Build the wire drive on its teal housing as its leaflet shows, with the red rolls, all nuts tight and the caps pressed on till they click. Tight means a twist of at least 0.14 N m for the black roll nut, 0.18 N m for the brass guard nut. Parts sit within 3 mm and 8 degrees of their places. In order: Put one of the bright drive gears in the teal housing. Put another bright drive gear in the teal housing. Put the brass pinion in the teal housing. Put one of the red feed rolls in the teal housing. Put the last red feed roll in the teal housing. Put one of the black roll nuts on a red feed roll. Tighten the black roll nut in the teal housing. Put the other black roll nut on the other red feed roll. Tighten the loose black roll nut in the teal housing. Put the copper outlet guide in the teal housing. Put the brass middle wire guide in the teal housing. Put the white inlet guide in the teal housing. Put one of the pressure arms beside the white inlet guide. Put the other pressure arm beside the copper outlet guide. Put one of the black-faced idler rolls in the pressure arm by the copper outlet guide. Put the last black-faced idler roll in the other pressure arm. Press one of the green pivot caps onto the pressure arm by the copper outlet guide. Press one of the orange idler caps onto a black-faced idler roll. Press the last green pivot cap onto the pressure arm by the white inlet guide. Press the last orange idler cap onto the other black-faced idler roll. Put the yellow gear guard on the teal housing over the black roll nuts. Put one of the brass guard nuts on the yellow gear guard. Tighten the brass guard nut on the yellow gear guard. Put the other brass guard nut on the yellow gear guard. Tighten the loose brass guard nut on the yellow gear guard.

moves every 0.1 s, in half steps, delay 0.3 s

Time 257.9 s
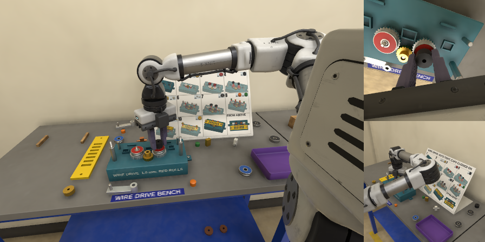C528 R484585365500600499591501541026e573517362

R498504504502620499500e498506504
R499504506502620499500
R499504506502616499500
R501504504502598499500
R501504504502576499515
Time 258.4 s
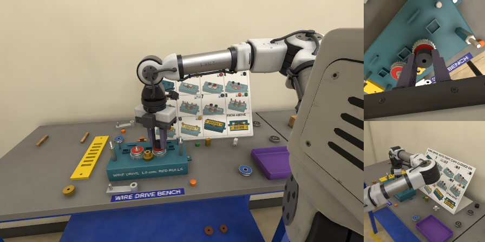C528 R483585365499600499582500442026e573517362

R501504504502544499508
hold
hold
R500502500500496500500
R499498498500478500500
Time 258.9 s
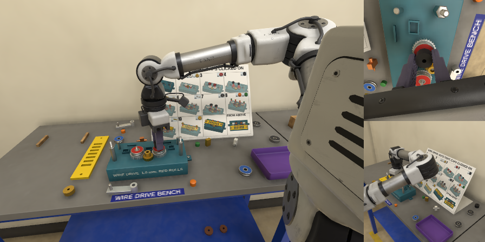C528 R483585366500600500539500408036e572511360

R500500500500454500500e504520507
R500500500500424500500
R500502500499400498500
R500500500501388497500
R500500500500386500500
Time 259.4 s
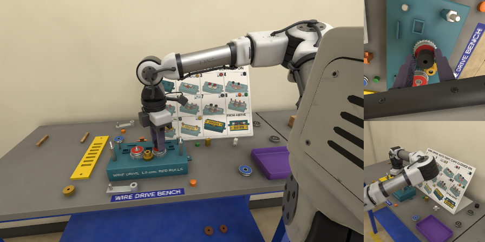C528 R483585366500600500565500424034e573515361

R500500500500386500500
R500500500500388500500e504536509
R499500498500388500500
R500502500499386498500
R500500500500386500500
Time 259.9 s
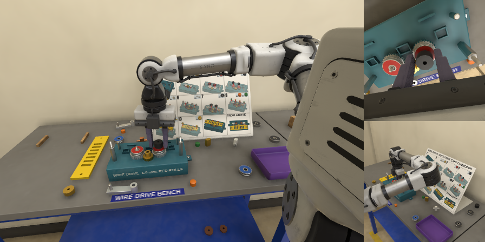C528 R483585366500600500599500513034e573523364

R500500500500386500500
R500500500500388500500
R500500500499388498500
R500500500499386498500
R500502500500386500500
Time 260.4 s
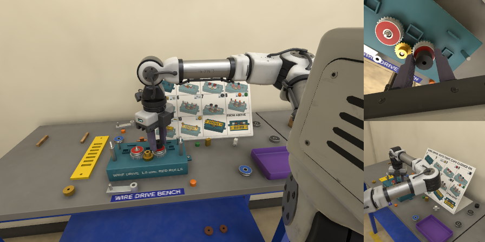C528 R483585366500600500542500591034e573529365

R500502500500386500500e496530505
R500500500500386500500
R500500500500386500500
R500500500499388498500
R500500500499388498500
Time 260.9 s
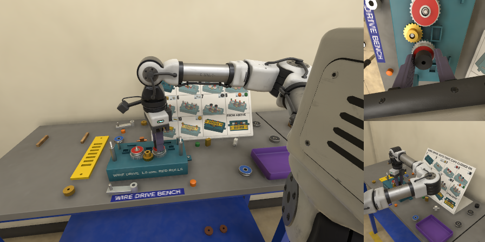C528 R483585366500600500445500584034e573536367

R500500500500386500500
R500500500500386500500
R500500500500386500500
R499500498499388498500e497486499
R500500500499390498500
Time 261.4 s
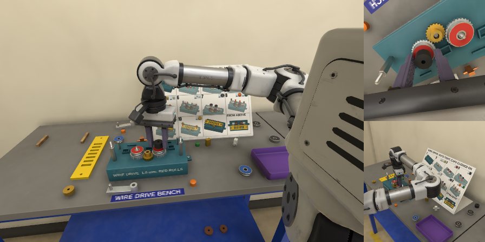C528 R483585366500600500400500498034e572539367

R500500500500410500500
R500500500500434500500
R500500500500464500500
R500500500500486500500
hold
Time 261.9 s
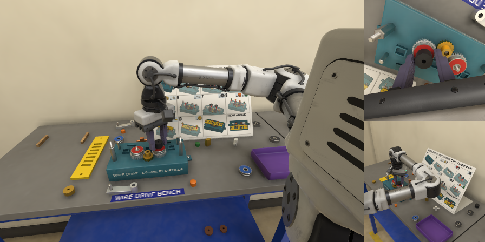C528 R483585366500600500435500424034e572539367

R500500500500500500466
hold
hold
hold
hold
hold
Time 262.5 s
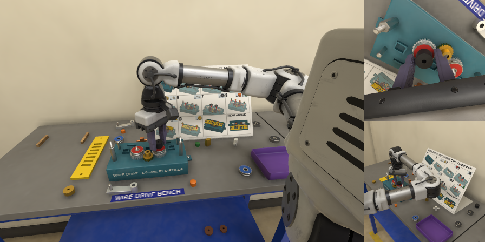C528 R483585366500600500440500420027e572539367

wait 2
R500500500500522500500
R500500500500548500500
R500500500500578500500
R500500500500600500500
R500500500500612500500
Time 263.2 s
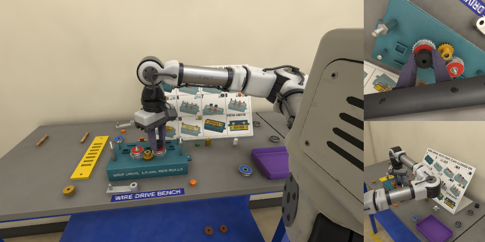C528 R483585366500600500428500430026e572539367

R500500500501614502500
R499500498501614502500
R497500499500612500500
R497500499501612502500
R497500499503614501500
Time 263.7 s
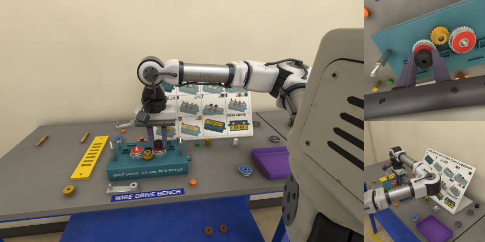C528 R484585366500600500402500518026e573534366

R497500499502614499500
R496500501503614501500
R496500501503612501500
R497500502503612501500
R497500502503614501500
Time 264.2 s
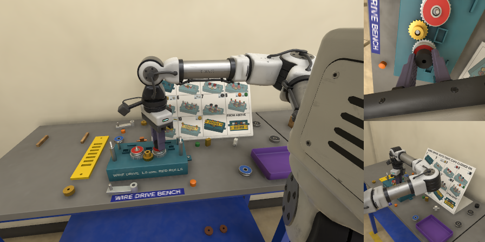C528 R484585366500600499463501593026e574527365

R497500502503614501500
R495500503503614501500
R495500503503614501500
R496500505502614499500e493472493
R496500505502612499500e494500502
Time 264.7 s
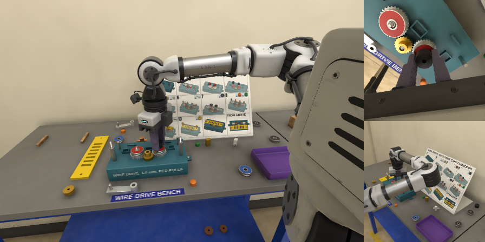C528 R484585365500600499558501581026e573520363

R496500505502612499500e498508504
R496500505502614499500
R499500506502614499500e496498501
R499500506502614499500e497502502
R499500506502614499500
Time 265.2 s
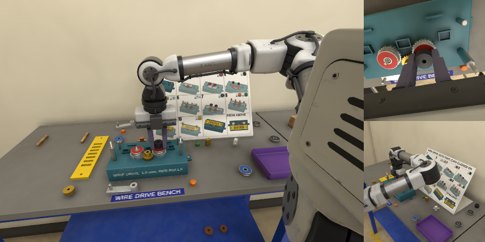C528 R483585365499600499600501495026e573517362

R499498506502610499500
R501498504502590499500e492474491
R501498504502566499514
R501498504502538499508
hold
